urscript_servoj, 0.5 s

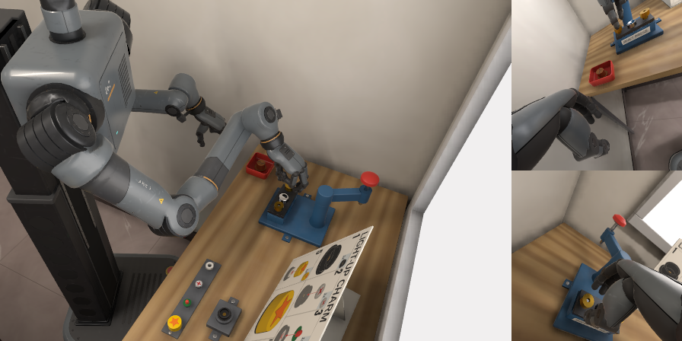R joints 36 6 -55 86 -5 -103 94, 551 28 96, 1 1 -100, 82 -57 1, 39, tips 17 18 123, 26 73 125, 6 74 124, -13 40 66. L joints -42 12 -20 141 -7 -67 15, 313 236 44, -10 -1 -99, -99 -5 10, 40, tips 17 -18 123, 26 -75 124, 6 -75 125, -13 -40 67. Torso joints 728. Base. Camera 387 -759 932, 6 70 -71, 100 -2 6
servoj([0.6277, 0.0969, -0.9673, 1.5015, -0.0844, -1.7970, 1.6324]) # right
rq_move(152) # right
set_thumb([0.017, 0.018, 0.123]) # right
set_index([0.026, 0.073, 0.125]) # right
set_middle([0.006, 0.074, 0.124]) # right
set_ring([-0.013, 0.040, 0.066]) # right
servoj([-0.7391, 0.2149, -0.3455, 2.4553, -0.1308, -1.1759, 0.2692]) # left
rq_move(148) # left
set_thumb([0.017, -0.018, 0.123]) # left
set_index([0.026, -0.075, 0.124]) # left
set_middle([0.006, -0.075, 0.125]) # left
set_ring([-0.013, -0.040, 0.067]) # left
set_torso([0.728])
set_base([0.000, 0.000, 0.0000])

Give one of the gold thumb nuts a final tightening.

servoj([0.5316, 0.5187, -0.9748, 1.9188, 0.1924, -1.3474, 0.9963]) # right
rq_move(161) # right
set_thumb([0.016, 0.021, 0.123]) # right
set_index([0.026, 0.072, 0.125]) # right
set_middle([0.006, 0.073, 0.124]) # right
set_ring([-0.013, 0.041, 0.067]) # right
servoj([-0.7413, 0.2170, -0.3405, 2.4563, -0.1245, -1.1742, 0.2670]) # left
rq_move(147) # left
set_ring([-0.013, -0.040, 0.066]) # left
set_base([0.000, 0.000, 0.0004])
